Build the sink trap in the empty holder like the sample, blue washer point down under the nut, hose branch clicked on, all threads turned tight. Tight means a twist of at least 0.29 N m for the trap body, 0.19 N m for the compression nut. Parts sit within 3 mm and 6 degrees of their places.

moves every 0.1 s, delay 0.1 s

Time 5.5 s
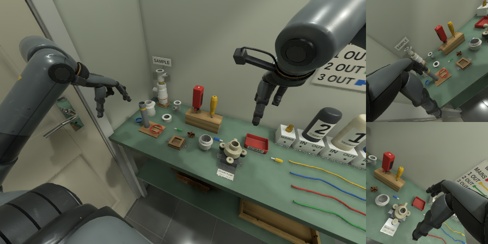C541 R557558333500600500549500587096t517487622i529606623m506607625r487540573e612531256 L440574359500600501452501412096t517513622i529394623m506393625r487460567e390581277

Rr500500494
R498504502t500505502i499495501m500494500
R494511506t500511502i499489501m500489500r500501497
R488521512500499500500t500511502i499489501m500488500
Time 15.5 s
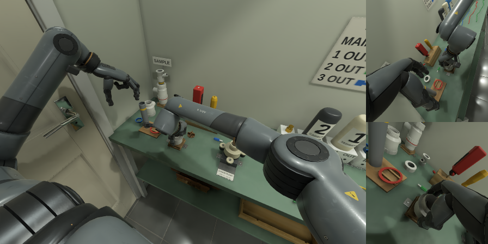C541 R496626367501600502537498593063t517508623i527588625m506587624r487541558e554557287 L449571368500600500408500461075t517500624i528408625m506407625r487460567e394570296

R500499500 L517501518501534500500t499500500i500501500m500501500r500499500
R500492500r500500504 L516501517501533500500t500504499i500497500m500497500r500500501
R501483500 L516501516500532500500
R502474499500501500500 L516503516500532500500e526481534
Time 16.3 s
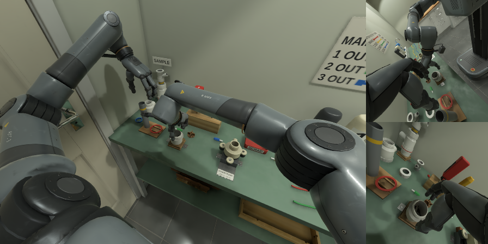C541 R499610365501600503540497592074t517501623i528592625m506592624r487540567e560545287 L462575383501600500417501556074t517499623i528408625m506408624r487460567e416555324

R531480481499505501500 L514519511501528501500
R537483477499506500500 L510526508501527500500
R543483473499507500500 L504535505501527500500e519481510
R547482470499507500500 L501546503500527500500e519491509
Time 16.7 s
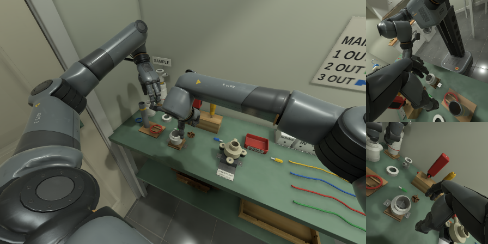C541 R512601357501600502547498588074t517501623i528592625m506592624r487540567e576538284 L467585387500600500448500585074t517499623i528408625m506408624r487460567e427548331

R550482470499507500500 L500552501500527500500e516507508
R551482469499507500500 L501552499500525500500e513517507
R550482469499508500500e524492484 L501545499500521500500e511513505
R550482469499508500500e540490468 L500535499501517500500e510507504
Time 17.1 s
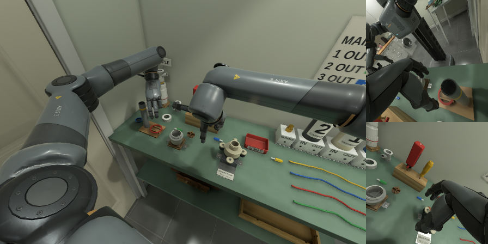C541 R533594344500600502556498583074t517501623i528592625m506592624r487540567e595532273 L467606388500600499483501599074t517499623i528408625m506408624r487460567e433552334

R550482468499507500500 L499524499501512500500e506506502
R551482469499507500500 L500514499501508500500e503506501
R550482469499508500500 L500507500e502502501
R549482470499508500500 L500502500
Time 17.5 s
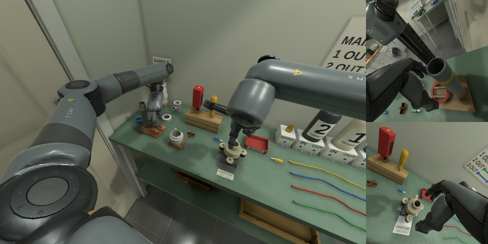C541 R555586331500600502565499576074t517501623i528592625m506592624r487540567e611528256 L467616388500600500499500600074t517499623i528408625m506408624r487460567e435555335

R549482470499507500500
R550482469499507500500
R550481469499508500500
R549482470499508500500e513501448
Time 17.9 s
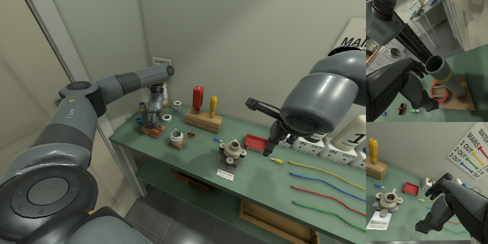C541 R576579318500600501573499568074t517501623i528592625m506592624r487540567e622526234 L467616388500600500499500600074t517499623i528408625m506408624r487460567e435555335

R549481470499507499500e509503447
R549482470499507499500
R548482470499507500500
R545483472499507500500
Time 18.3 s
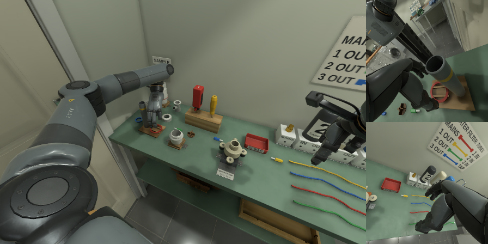C541 R597570305500600501580499560074t517501623i528592625m506592624r487540567e624526211 L467615388500600500499500600074t517499623i528408625m506408624r487460567e435554335

R539485476499506500500
R530489482499505500500
R522492487500504500500
R514495492
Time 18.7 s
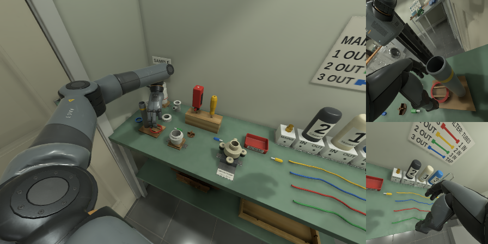C541 R612564296500600500585500553074t517501623i528592625m506592624r487540567e622526198 L467615388500600500499500600074t517499623i528408625m506408624r487460567e435554335

R506497497
hold
hold
hold
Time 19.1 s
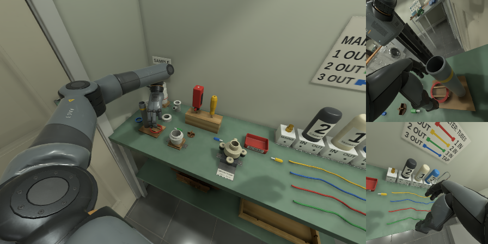C541 R615563294500600500585500552074t517501623i528592625m506592624r487540567e622526197 L467615388500600500499500600074t517499623i528408625m506408624r487460567e435554335

L499507500
L498514500
L498521500
L499524501
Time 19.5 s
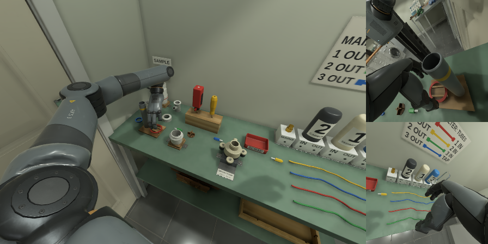C541 R614563294500600500585500552074t517501623i528592625m506592624r487540567e622526197 L466619388500600500499500600074t517499623i528408625m506408624r487460567e436557335

L500523500
L501518500
L500513500
R500500499 L500510499e503500501
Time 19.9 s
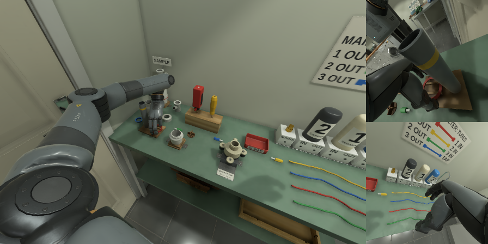C541 R614563294500600500585500552074t517501623i528592625m506592624r487540567e622526197 L466628388500600500499500600074t517499623i528408625m506408624r487460567e437561335

Le502498501
L500501500
hold
hold
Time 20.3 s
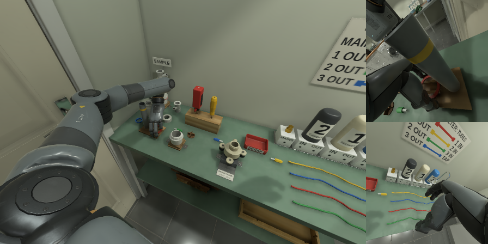C541 R614564294500600500585500552074t517501623i528592625m506592624r487540567e622527197 L466631388500600500499500600074t517499623i528408625m506408624r487460567e438561336

Lt500496500i500502500m500503500
Lt500494500i500504500m500505500
Lt500494500i500505500
Lt500494500i500505500m500505500
Lt500495500i500505500m500505500
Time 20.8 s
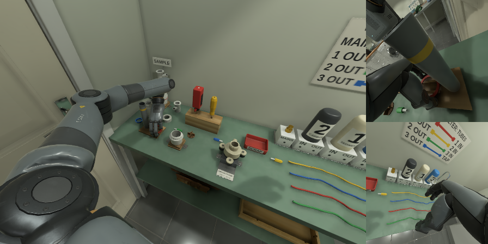C541 R614564294500600500585500552074t517501623i528592625m506592624r487540567e622527197 L466631388500600500499500600063t517493623i527413625m506412624r487460567e438561336

Lt500495500i500505500m500505500
Lt500499500i500500499m500500501
Lt500495500i500501500m500501500r500500499
Lt500490500i500503500m500503500r500500497
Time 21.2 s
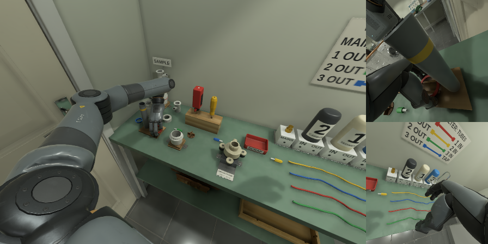C541 R614564294500600500585500552074t517501623i528592625m506592624r487540567e622527197 L466631388500600500499500600061t517492623i527414624m506414625r487460567e438561336

Lt500488500i500505501m500505500
L500499500i500506500m500505499r500500497
L500492500500499500500t501489499i499507500m500506499r500500497
L500483500500497500500r500500497
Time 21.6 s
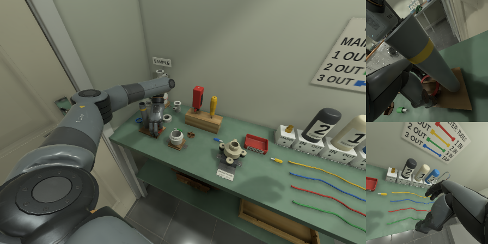C541 R614564294500600500585500552074t517501623i528592625m506592624r487540567e622527197 L467630388500600500498500600059t516490624i527415625m506414624r487460563e438561335

L502473499500490500500r500500497
L504467496500483501500
L508467493500478500500r500500497
L513472490500475500500
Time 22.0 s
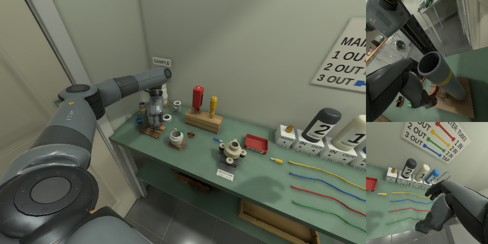C541 R614564294500600500585500552074t517501623i528592625m506592624r487540567e622527197 L468617387500600501476499597059t516490623i527415625m506415624r487460560e432555334

L517478487500471500500
L521484485499469500500r500499498e477484487
L524490482499467499500
L526495481500466499500
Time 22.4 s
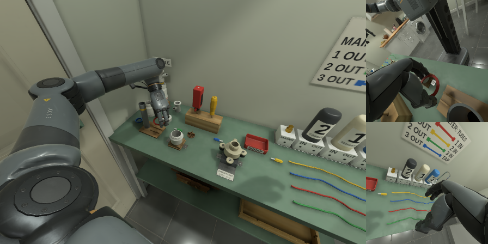C541 R614564294500600500585500552074t517501623i528592625m506592624r487540567e622526197 L477609381499600500436500577059t517490623i527415625m506415624r487459557e422548328

L525498481500466499500t502489500r500498499
L525500481500466499500
L524500482500467500500
L523502482500468500500
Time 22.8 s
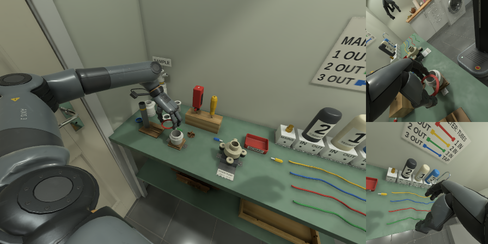C541 R615564294500600500585500552074t517501623i528592625m506592624r487540567e622526197 L488609373499600500407499537059t517491624i527415625m506415624r486457556e412543320

L520505485501473499500
L516509488501478499500
L510512492500484499500
L506513495500488500500
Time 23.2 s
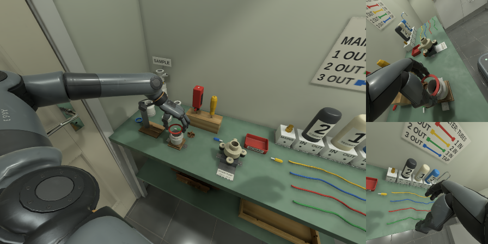C541 R614564294500600500585500552074t517501623i528592625m506592624r487540567e622526197 L495612368500600500400500505059t517491624i527415625m506415624r486457556e408540315

L503508498
hold
L500500500500500499500
hold
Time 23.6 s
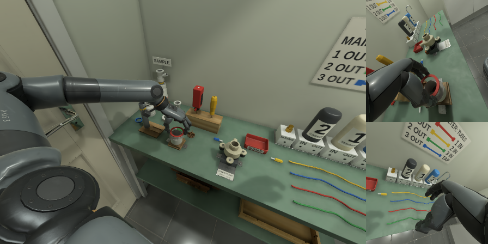C541 R614564294500600500585500552074t517501623i528592625m506592624r487540567e622526197 L496614367500600500400500499059t517491624i527415625m506415624r486457556e407540315

hold
hold
L499501500
L498502500t500489500
R500500500 L498503501
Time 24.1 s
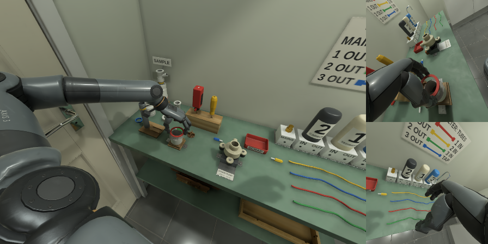C541 R614564294500600500585500552074t517501623i528592625m506592624r487540567e622526197 L495614367500600500400500499059t517491624i527415625m506415624r486457556e407540315

L498503501
L499503500
L499502499
L500503499
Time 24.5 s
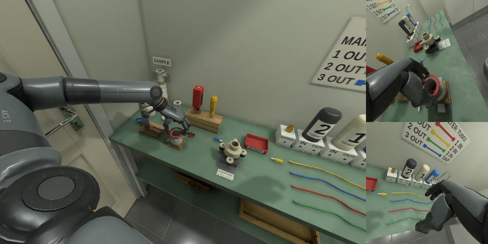C541 R615564294500600500585500552074t517501623i528592625m506592624r487540567e622526197 L495615367500600500400500499059t517491624i527415625m506415624r486457556e407540315

L500504500
L500505500
L500505500501500500500
L500505500
